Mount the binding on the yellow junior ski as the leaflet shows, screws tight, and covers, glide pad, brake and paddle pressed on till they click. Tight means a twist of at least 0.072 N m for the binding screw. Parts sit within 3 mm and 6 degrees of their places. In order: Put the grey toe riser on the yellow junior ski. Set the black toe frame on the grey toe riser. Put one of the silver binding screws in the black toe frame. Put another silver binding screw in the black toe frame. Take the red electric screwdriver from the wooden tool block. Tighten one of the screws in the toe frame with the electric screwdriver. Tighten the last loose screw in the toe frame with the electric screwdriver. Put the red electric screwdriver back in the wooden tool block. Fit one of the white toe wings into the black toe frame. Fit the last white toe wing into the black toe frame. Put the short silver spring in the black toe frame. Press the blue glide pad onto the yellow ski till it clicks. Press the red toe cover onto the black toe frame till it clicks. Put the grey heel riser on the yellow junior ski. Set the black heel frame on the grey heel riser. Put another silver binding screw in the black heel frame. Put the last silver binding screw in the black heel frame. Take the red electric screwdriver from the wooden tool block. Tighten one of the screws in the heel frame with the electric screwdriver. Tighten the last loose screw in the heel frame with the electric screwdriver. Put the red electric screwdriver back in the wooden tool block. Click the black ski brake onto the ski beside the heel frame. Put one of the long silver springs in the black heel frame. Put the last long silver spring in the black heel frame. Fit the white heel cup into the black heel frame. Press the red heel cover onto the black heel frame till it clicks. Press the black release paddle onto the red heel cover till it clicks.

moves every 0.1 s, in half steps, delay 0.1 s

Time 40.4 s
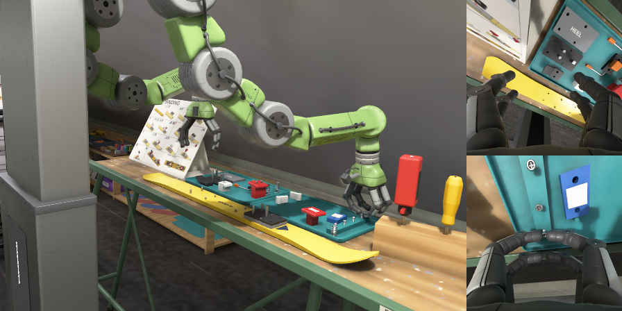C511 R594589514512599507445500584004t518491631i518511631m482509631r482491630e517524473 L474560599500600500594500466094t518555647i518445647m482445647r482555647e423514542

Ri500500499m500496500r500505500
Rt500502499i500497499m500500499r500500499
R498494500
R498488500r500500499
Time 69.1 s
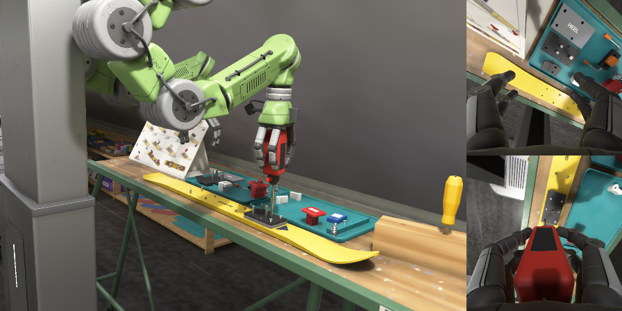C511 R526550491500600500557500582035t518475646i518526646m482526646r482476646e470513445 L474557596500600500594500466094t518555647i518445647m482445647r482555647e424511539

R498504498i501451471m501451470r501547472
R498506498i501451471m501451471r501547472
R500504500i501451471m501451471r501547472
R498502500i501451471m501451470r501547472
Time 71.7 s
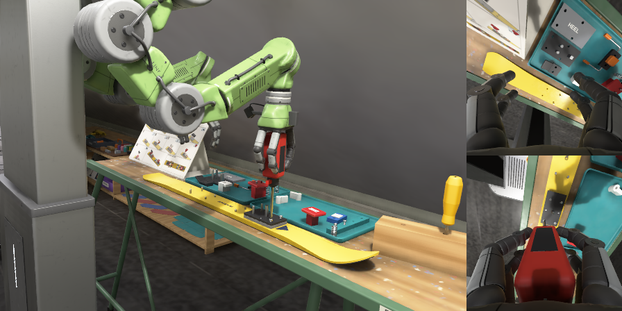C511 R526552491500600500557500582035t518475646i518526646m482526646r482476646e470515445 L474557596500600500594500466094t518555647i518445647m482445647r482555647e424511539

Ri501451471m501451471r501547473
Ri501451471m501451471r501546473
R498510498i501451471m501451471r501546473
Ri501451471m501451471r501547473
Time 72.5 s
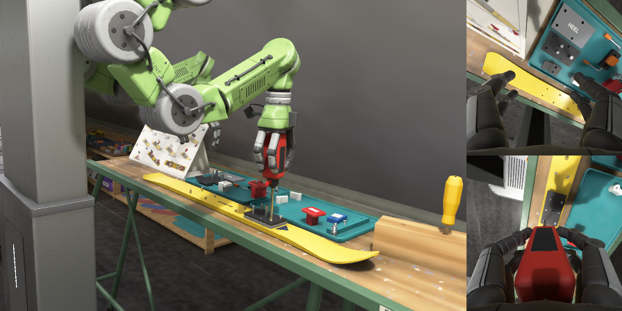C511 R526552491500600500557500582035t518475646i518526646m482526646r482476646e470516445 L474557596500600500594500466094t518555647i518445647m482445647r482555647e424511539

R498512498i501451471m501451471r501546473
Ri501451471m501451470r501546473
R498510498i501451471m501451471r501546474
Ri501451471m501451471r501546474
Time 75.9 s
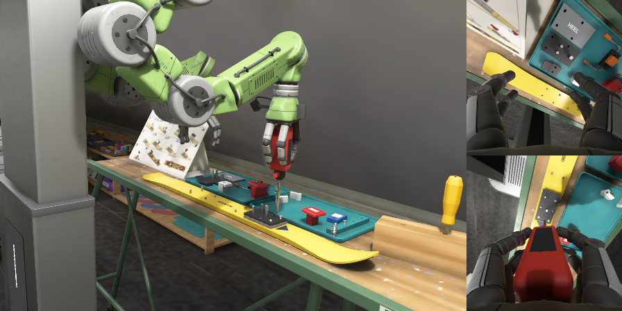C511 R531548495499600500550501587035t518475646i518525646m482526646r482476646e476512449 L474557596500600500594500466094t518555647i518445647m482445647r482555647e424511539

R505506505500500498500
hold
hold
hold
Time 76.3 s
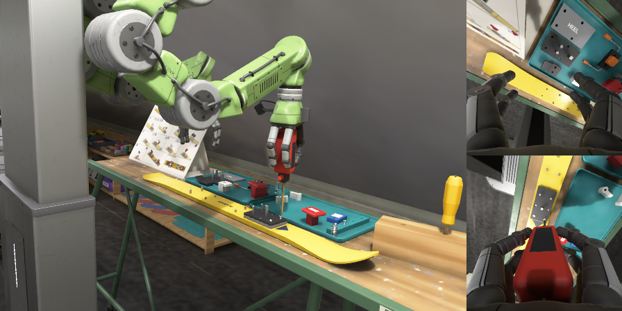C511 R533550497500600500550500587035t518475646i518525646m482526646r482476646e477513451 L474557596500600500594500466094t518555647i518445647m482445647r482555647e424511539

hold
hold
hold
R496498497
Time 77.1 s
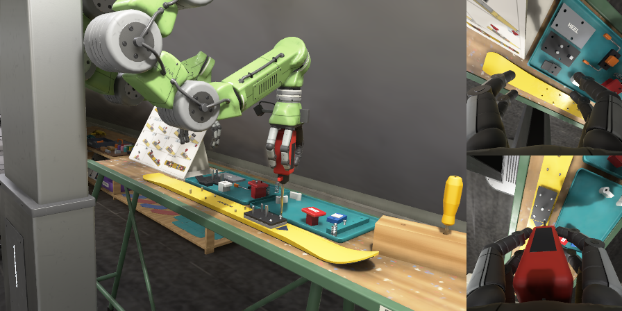C511 R533551497500600500550500587035t518475646i518525646m482526646r482476646e477514451 L474557596500600500594500466094t518555647i518445647m482445647r482555647e424511539

R498504498e500496500
R498504498e500500500
R498498498e502500502
hold
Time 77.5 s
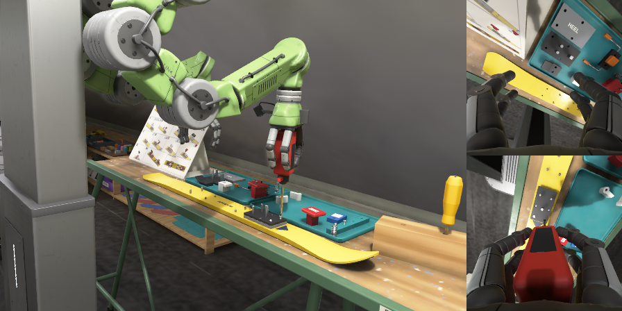C511 R533551497500600500550500587035t518475646i518525645m482526646r482476646e477513450 L474557596500600500594500466094t518555647i518445647m482445647r482555647e424511539

hold
hold
hold
hold
R498500498
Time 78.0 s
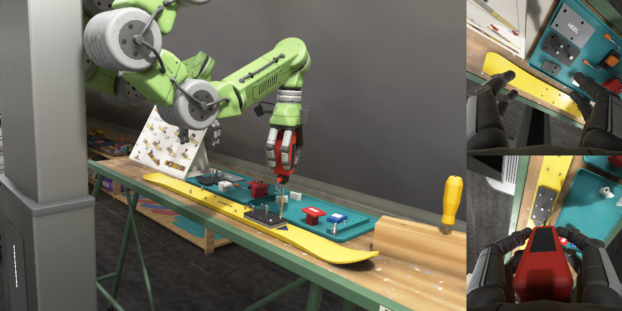C511 R533551497500600500550500587035t518475646i518525646m482526646r482476646e477513450 L474557596500600500594500466094t518555647i518445647m482445647r482555647e424511539

R498506498498500500500
R498510498
R498510498
R498512498
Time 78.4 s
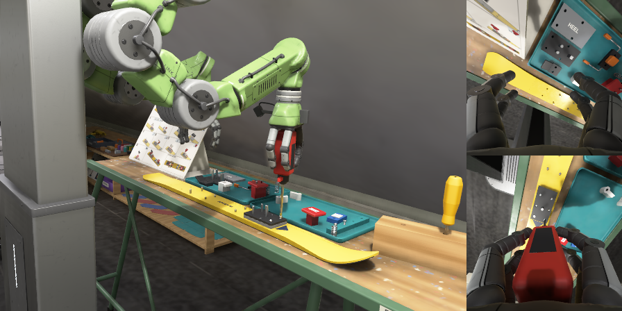C511 R533551497500600499550500587035t518475646i518525645m482526646r482476646e477513451 L474557596500600500594500466094t518555647i518445647m482445647r482555647e424511539

hold
hold
hold
R499512496
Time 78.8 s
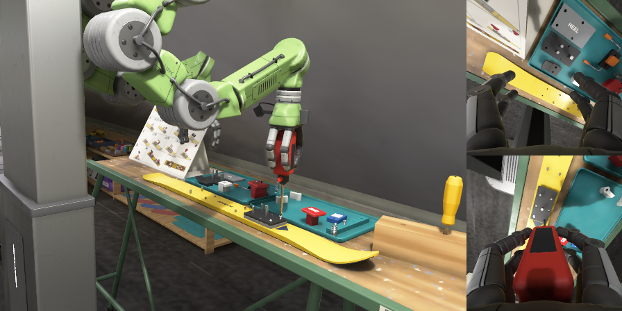C511 R533552497500600499550501587035t518475645i518525645m482526646r482476646e477514451 L474557596500600500594500466094t518555647i518445647m482445647r482555647e424511539

hold
hold
hold
R498512498
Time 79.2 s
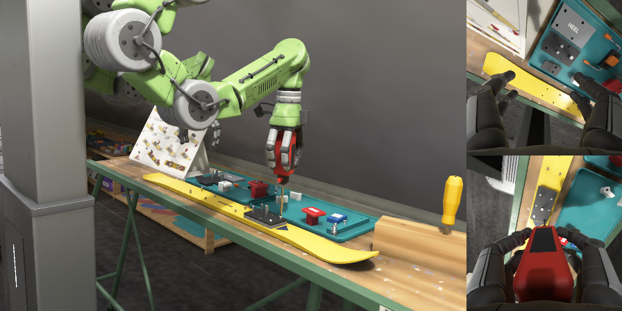C511 R533552497500600499550501587035t518475645i518525645m482526646r482476646e477514451 L474557596500600500594500466094t518555647i518445647m482445647r482555647e424511539

hold
hold
R499512496
hold
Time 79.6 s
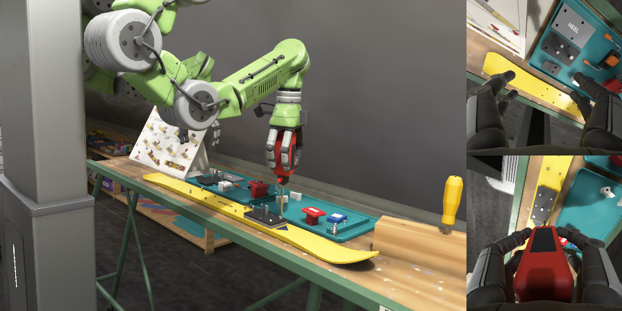C511 R533552497500600499550501587035t518475645i518525645m482526646r482476646e477514451 L474557596500600500594500466094t518555647i518445647m482445647r482555647e424511539

hold
hold
R497512495500500500500
hold
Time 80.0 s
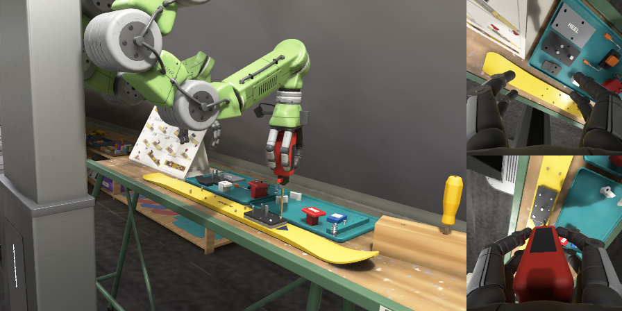C511 R533552497500600499550501587035t518475645i518525645m482526646r482476646e477514451 L474557596500600500594500466094t518555647i518445647m482445647r482555647e424511539

R499512496
R498512498
hold
hold
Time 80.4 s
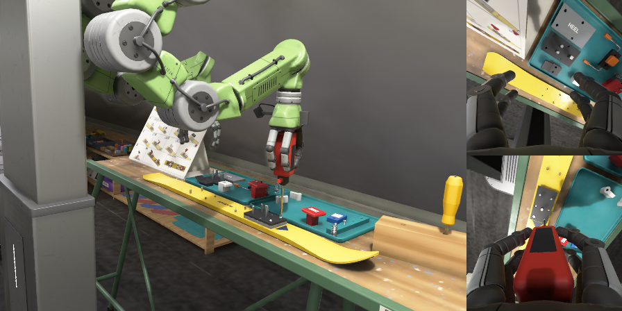C511 R533552497500600499550500587035t518475645i518525645m482526646r482476646e477514451 L474557596500600500594500466094t518555647i518445647m482445647r482555647e424511539

R499512496
hold
R499512496
hold
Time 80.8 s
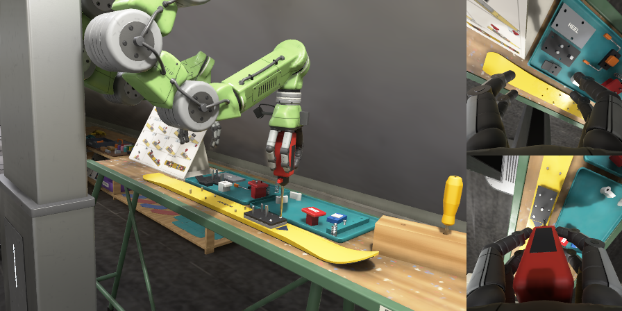C511 R533552497500600499550501587035t518475645i518525645m482526646r482476646e477514451 L474557596500600500594500466094t518555647i518445647m482445647r482555647e424511539

hold
R498514498
R498512498
hold
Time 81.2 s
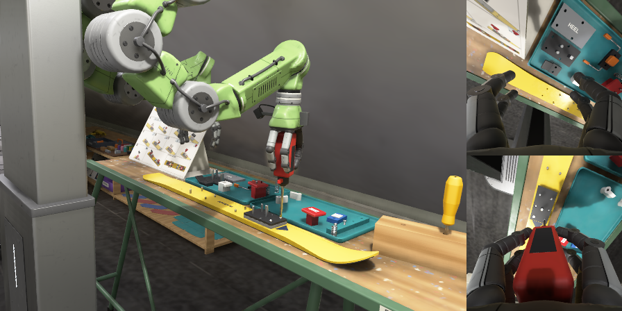C511 R533553497500600499550500587035t518474645i518525645m482526646r482476646e477514451 L474557596500600500594500466094t518555647i518445647m482445647r482555647e424511539

hold
hold
R499514496
hold
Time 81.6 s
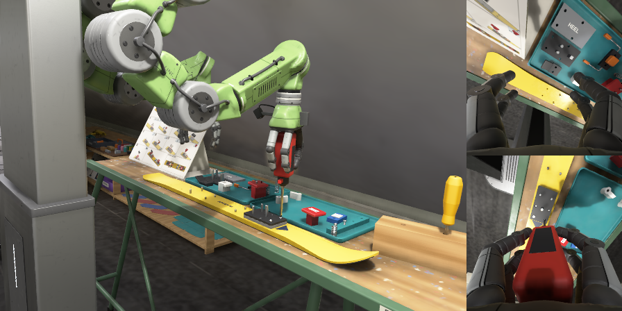C511 R533553497500600499549501587035t518474646i518525645m482526646r482477646e477514451 L474557596500600500594500466094t518555647i518445647m482445647r482555647e424511539

hold
Ri501454473m501451470r501544474
hold
R498510498500500500500
R498500498500492500500
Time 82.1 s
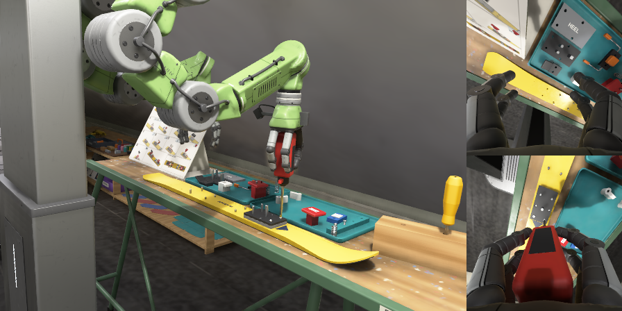C511 R533553497500600499548501588034t518474646i518524645m482527646r482477646e477514451 L474557596500600500594500466094t518555647i518445647m482445647r482555647e424511539

R498492498500488500500
R500488500500492500500
R500482500
R496482497
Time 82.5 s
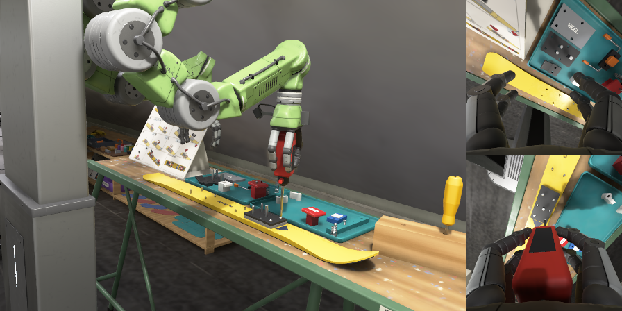C511 R533552497499600499542501591035t518474646i518525645m482526646r482476646e477513451 L474557596500600500594500466094t518555647i518445647m482445647r482555647e424511539

R496482497
R498482498
R498484500
R498490500
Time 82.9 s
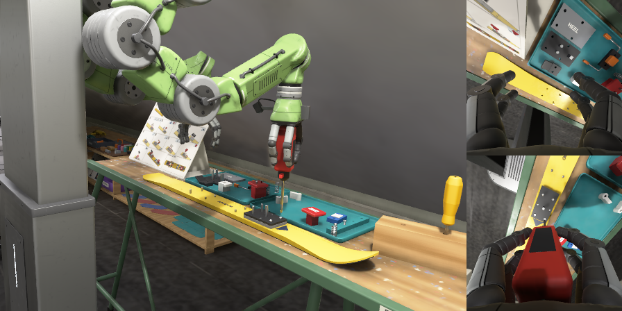C511 R533549497500600499542501591035t518474646i518525645m482526646r482476646e477511451 L474557596500600500594500466094t518555647i518445647m482445647r482555647e424511539

hold
hold
R516494501500502500500
R536490503
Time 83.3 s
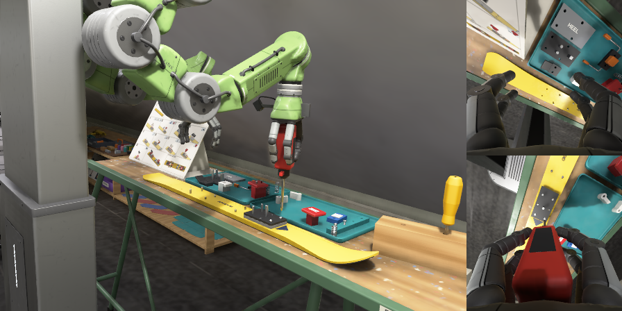C511 R533548497500600499542501591035t518474646i518525645m482526646r482476646e477510451 L474557596500600500594500466094t518555647i518445647m482445647r482555647e424511539

R561484501500504500500
R578482496500506500500
R595478481500510498500
R606476465500510498500
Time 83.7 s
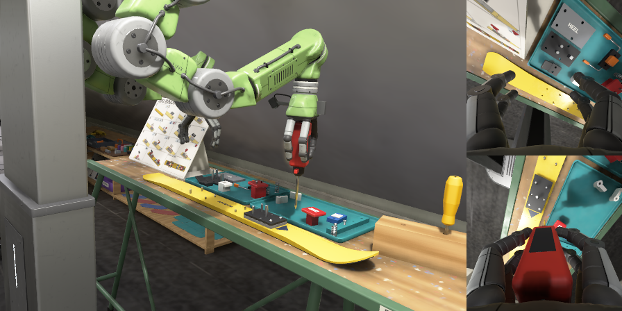C511 R545546498499600499545502589035t518474646i518525645m482526646r482476646e486508456 L474557596500600500594500466094t518555647i518445647m482445647r482555647e424511539

R606476445500510498500e569476511
R601476429500510498500e563474500 Le500500500
R593480418501512496500e563480491
R588484413501512496500e561484487
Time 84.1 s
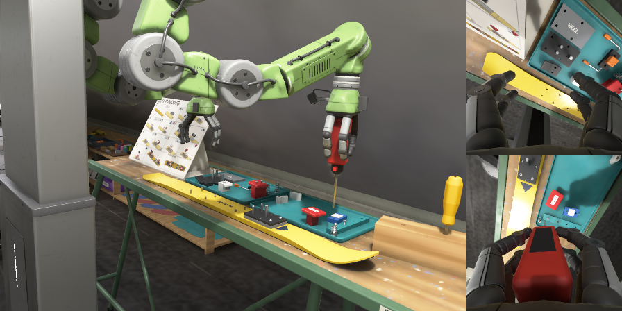C511 R567541488498600499551502586035t518474646i518525645m482526646r482476646e500502459 L474557596500600500594500466094t518555647i518445647m482445647r482555647e424511539

R583488416500510498500e560476483 Le502502502
R579488425500508498500e562474483
R566492441500508498500e556484486
R551494457498506498500e545492490
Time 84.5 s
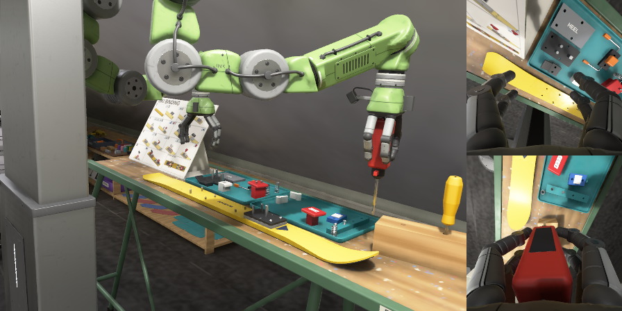C511 R585539471498600500557501582035t518474646i518525645m482526646r482476646e513498456 L474557595500600500594500466094t518555647i518445647m482445647r482555647e424511539

R538494471499504496500e532492494
R526494480501504496500e523492496
R512494488
hold
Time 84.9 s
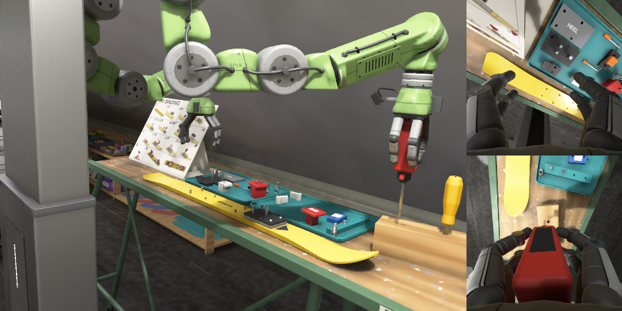C511 R594539464499600500561501580035t518474646i518525645m482526646r482476646e520496454 L474557596500600500594500466094t518555647i518445647m482445647r482555647e424511539

hold
hold
hold
hold
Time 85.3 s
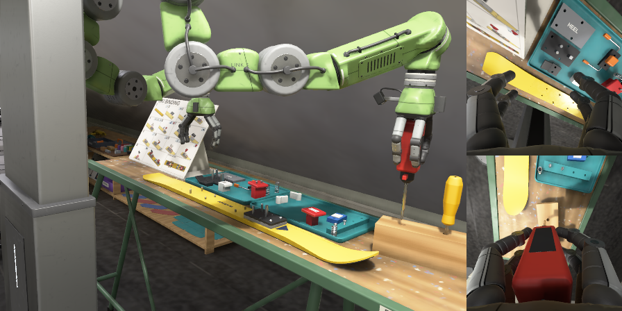C511 R595539464500600500561500579035t518474646i518525645m482526646r482476646e521496454 L474557596500600500594500466094t518555647i518445647m482445647r482555647e424511539

R495498503
hold
hold
hold
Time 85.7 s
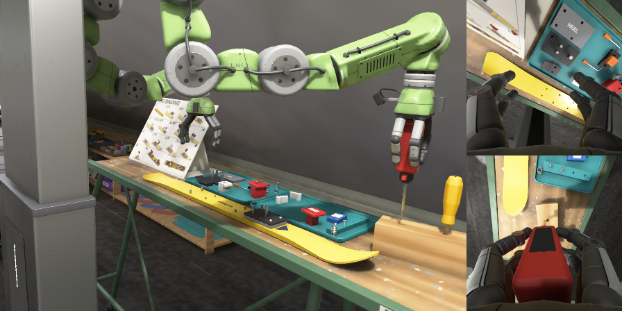C511 R595539464500600500561500579035t518474646i518525645m482526646r482476646e521496454 L474557595500600500594500466094t518555647i518445647m482445647r482555647e424511539

R505502507498500500500
R512510512
R508514510
R502512502
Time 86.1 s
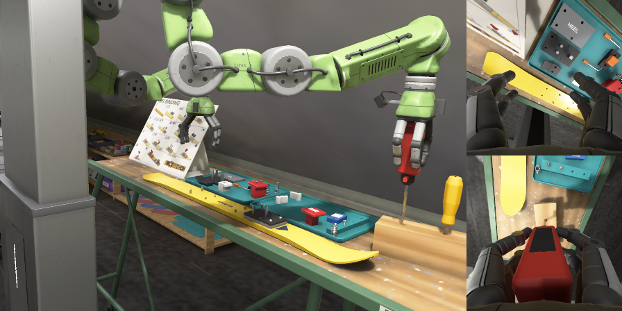C511 R597541466499600499561501579035t518474646i518525645m482526646r482476646e522496455 L474557595500600500594500466094t518555647i518445647m482445647r482555647e424511539

R498512500
R496514499
R494522499
R496530499
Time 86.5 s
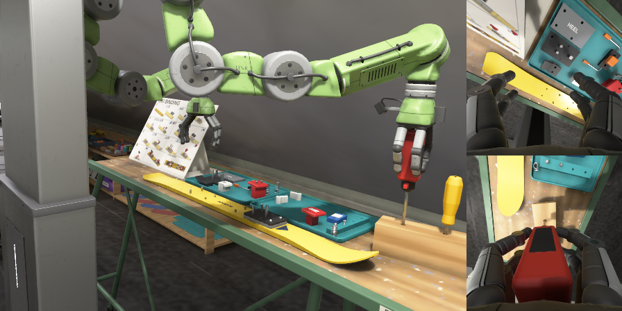C511 R597545466500600499561501579035t518474646i518525645m482526646r482476646e522498455 L474557595500600500594500466094t518555647i518445647m482445647r482555647e424511539

R498536500
R498538502500502500500
R496536501
R496530499
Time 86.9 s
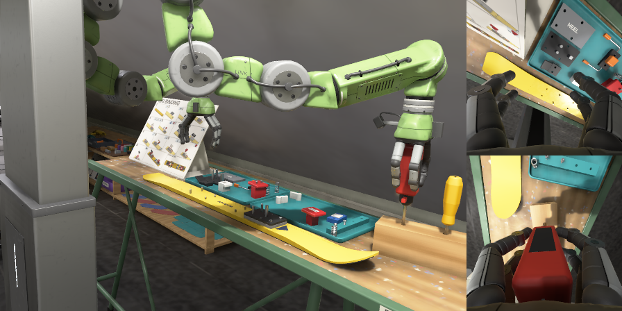C511 R597553466499600499561501579035t518474646i518525645m482526646r482476646e522503455 L474557596500600500594500466094t518555647i518445647m482445647r482555647e424511539

R496520499
R496512499
hold
hold
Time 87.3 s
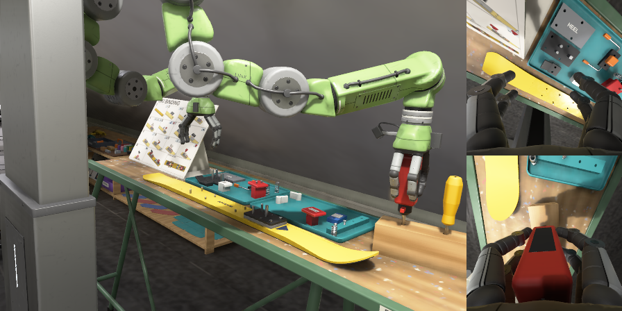C511 R597558466500600499561501579035t518474646i518525645m482526646r482476646e521506455 L474557595500600500594500466094t518555647i518445647m482445647r482555647e424511539

R496496501
hold
R496498499t500528489i501463483m501460481r501537483
R496496499t500510497i500486496m500485496r500514496
Rt500499500i500500501m500500501r500500501
Rt500499500i500501500m500501500r500499500
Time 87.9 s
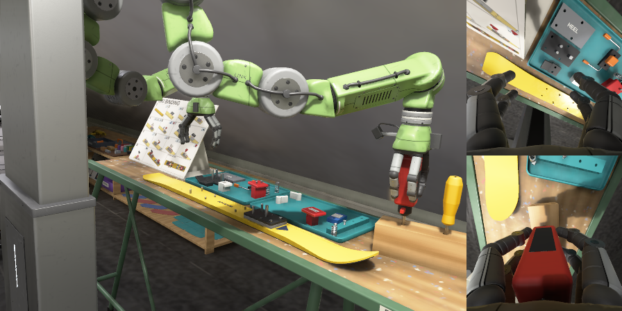C511 R597558466500600499561501579036t519474646i518525646m482527646r482476646e521506455 L474557595500600500594500466094t518555647i518445647m482445647r482555647e424511539

R496494499t500498500i500501500m500501500r500499500
Ri500501499m500501499r500499499
R498492500t500495500i500505500m500505500r500494500
R498478500t500489501i500512500m500511500r500487500
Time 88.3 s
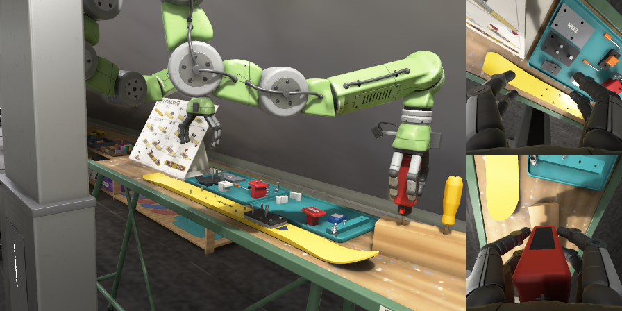C511 R597558466500600499562501579041t519471646i518528646m482529647r482473647e521506455 L474557596500600500594500466094t518555647i518445647m482445647r482555647e424511539

R496458499t500491500i500510500m500510500r500489500
R496436501i500507500m500506500
R498422500t500499500
R498420500
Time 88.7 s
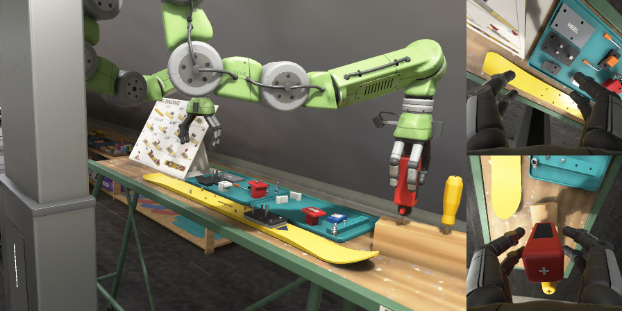C511 R597550466500600499561501579061t519461646i518538646m482539646r482462647e522502455 L474557596500600500594500466094t518555647i518445647m482445647r482555647e424511539

R498430500
R498446500
R498462500
R496480499
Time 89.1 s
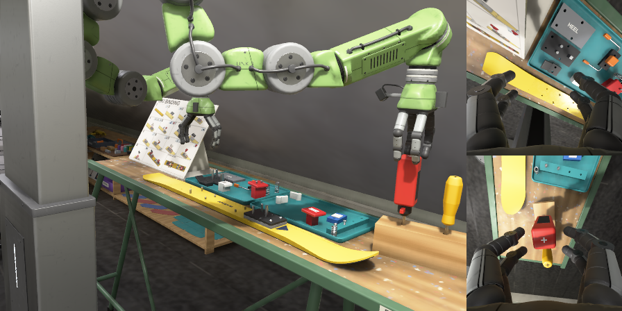C511 R597536466500600499562501579062t519461647i518539646m482539646r482461646e523494455 L474557596500600500594500466094t518555647i518445647m482445647r482555647e424511539

hold
hold
hold
R489498514500494500500t500506500i500494500m500494500r500506500
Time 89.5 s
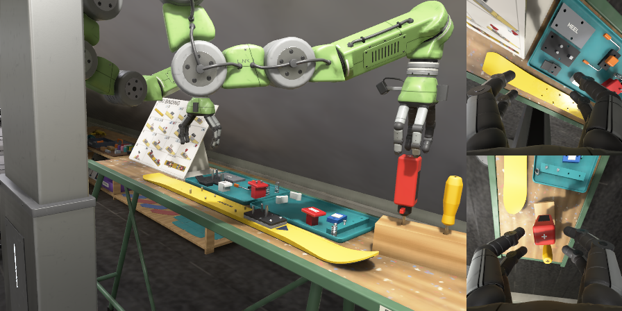C511 R597533466500600499561501579062t519461647i518539646m482539646r482461646e524492455 L474557596500600500594500466094t518555647i518445647m482445647r482555647e424511539

R478498532500488500500t500511500i500489500m500489500r500511500
R464502552500480500500t500512500i500488500m500488500r500512500e474500520 Le502502502
R454506571500474500500t500512500i500488500m500488500r500512500e469504525
R443512587500468500500t500512500i500488500m500488500r500512500e466512530
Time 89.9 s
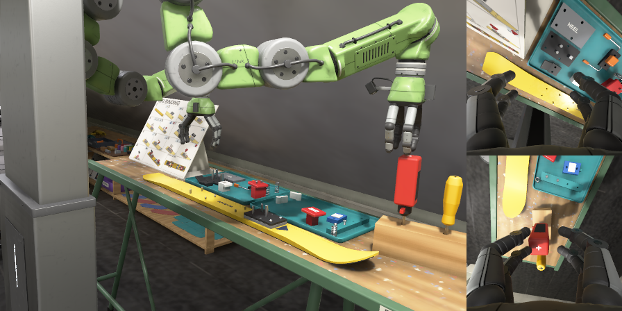C511 R592534474500600499553501585040t519473647i518529646m482529647r482471647e520493457 L474557595500600500594500466094t518555647i518445647m482445647r482555647e424512539

R437518598500464500500t500505500i500489500m500489500r500511500e463518532
R436526602502464500500t500505500i500495500m500495500r500505500e463520532 Le500494500
R436532600502464500500t500501500i500499500r500501500
R437540598502464500500t500508498i500492497m500492497r500508497
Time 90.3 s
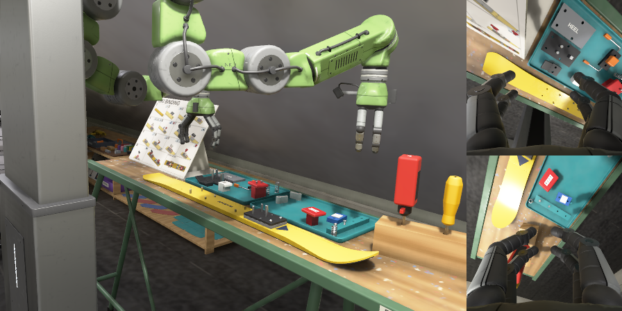C511 R580538494501600499530501595021t519481647i518518646m482519647r482482647e512496464 L474557596500600500594500466094t518555647i518445647m482445647r482555647e424511539

R437544594502464500500t500501500i500498500m500498500r500502500
R439550594502464502500t500505498i500493498m500493498r500508498
R440554592502466500500t500498501i500502502m500502502r500498502
R442560591502466500500i500502501m500502501r500498501
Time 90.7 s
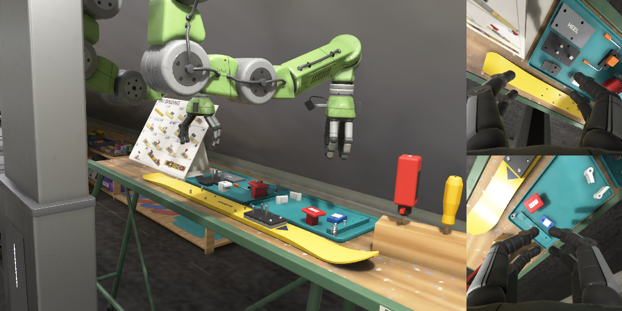C511 R567548514500600499504501600012t519486645i518514645m482514645r482487645e506502470 L474557596500600500594500466094t518555647i518445647m482445647r482555647e424511539

R445562587502466500500
R445566585502468500500r500498500e487522534
R446568583502470500500e487518534
R451570578502472500500
